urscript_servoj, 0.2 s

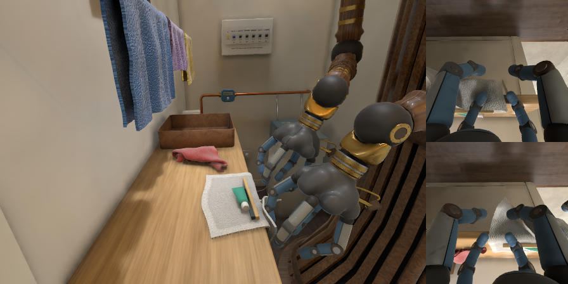R joints -43 -13 -14 96 -27 -70 18, 373 69 861, 45 0 -89, 63 71 32, 61, tips 0 -41 178, 40 0 178, 0 39 178, -40 0 178. L joints 3 -34 1 105 4 -42 -52, 386 264 836, 50 0 -87, -62 71 -35, 71, tips 0 45 179, 45 0 179, 0 -45 179, -44 0 179. Torso joints 668. Base. Camera 534 632 1202, 3 -93 -36, -100 -2 -3
servoj([-0.7564, -0.2250, -0.2471, 1.6756, -0.4744, -1.2176, 0.3138]) # right
rq_move(176) # right
set_thumb([0.000, -0.041, 0.178]) # right
set_index([0.040, 0.000, 0.178]) # right
set_middle([0.000, 0.039, 0.178]) # right
set_ring([-0.040, 0.000, 0.178]) # right
servoj([0.0593, -0.5872, 0.0261, 1.8392, 0.0733, -0.7325, -0.9008]) # left
rq_move(163) # left
set_thumb([0.000, 0.045, 0.179]) # left
set_index([0.045, 0.000, 0.179]) # left
set_middle([0.000, -0.045, 0.179]) # left
set_ring([-0.044, 0.000, 0.179]) # left
set_torso([0.668])
set_base([0.000, 0.000, 0.0000])

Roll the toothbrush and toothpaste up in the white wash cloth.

servoj([-0.7446, -0.2180, -0.2373, 1.7414, -0.4284, -1.2855, 0.2528]) # right
rq_move(177) # right
set_thumb([0.000, -0.040, 0.178]) # right
set_index([0.039, 0.000, 0.178]) # right
set_middle([0.000, 0.038, 0.178]) # right
set_ring([-0.039, 0.000, 0.178]) # right
servoj([0.0598, -0.5871, 0.0256, 1.8393, 0.0725, -0.7329, -0.9003]) # left
set_ring([-0.045, 0.000, 0.179]) # left
set_base([0.000, 0.000, -0.0002])
